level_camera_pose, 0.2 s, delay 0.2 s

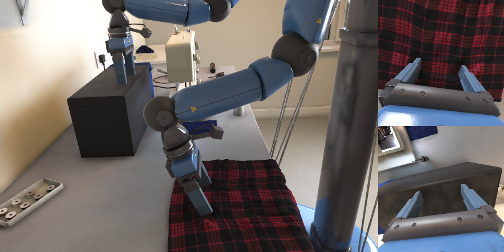R -218 230 922, 0 100 0, -8 0 -100, 94. L 10 431 552, 36 93 -2, -5 0 -100, 94. Camera 449, -3 42 91, 100 6 0
R446557480500600500492500400094 L502608388536593498495500400094

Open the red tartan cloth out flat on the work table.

R445558480500600500492500400094 L478609389531595498495500400094
